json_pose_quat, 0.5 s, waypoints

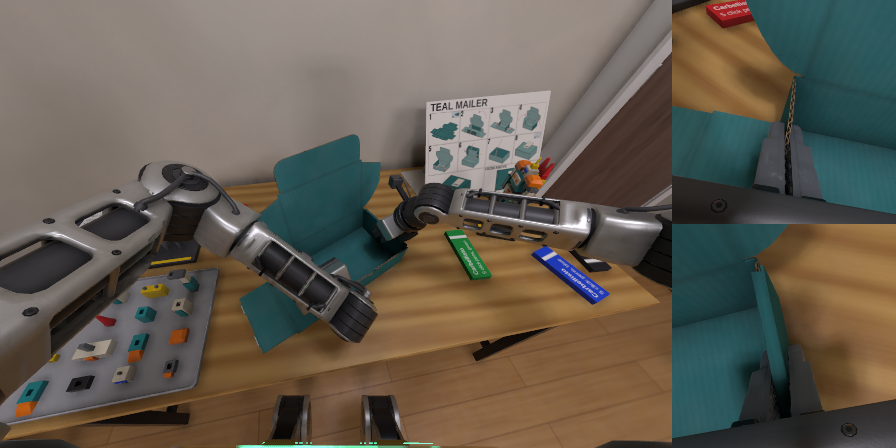R 504 -116 804, 41 29 -86, 57 -82 -1, 10. L 390 78 813, 71 49 -51, 58 -82 1, 2. Base. Head 0 48. Camera 119 0 1263, 67 0 -74, 0 -100 0
{"right": {"position": [0.504, -0.116, 0.804], "rotation": [0.080, -0.921, -0.288, -0.248], "gripper": 0.010}, "left": {"position": [0.390, 0.078, 0.813], "rotation": [0.145, -0.827, -0.266, -0.473], "gripper": 0.002}, "base": [0.000, 0.000, 0.000], "head": [0.001, 0.838]}

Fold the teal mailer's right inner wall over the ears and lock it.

{"right": {"position": [0.506, -0.118, 0.797], "rotation": [0.077, -0.923, -0.285, -0.249]}, "left": {"rotation": [0.147, -0.827, -0.262, -0.475], "gripper": 0.036}}
